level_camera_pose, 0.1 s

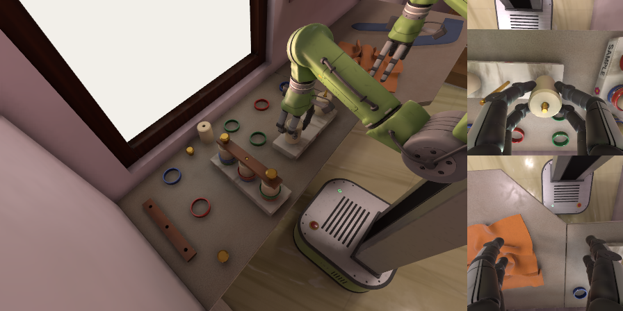R 466 465 666, 0 100 0, -69 0 -73, 126, tips 18 -74 147, 18 74 147, -18 74 147, -18 -74 147. L 136 513 457, 0 100 -1, -68 0 -73, 27, tips 19 21 146, 18 -21 146, -18 -21 146, -18 20 145. Base. Camera 603, -7 81 58, 100 9 0
R616616417500600500431500427126t500500500i500500500m500500500r500500500 L534628364500600499432500427027t500500500i500500500m500500500r500500500 B500500500

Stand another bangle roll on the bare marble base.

R617616417500600500431500427126 L534631364500600500432500427012t499489496i502515494m502514495r502487495
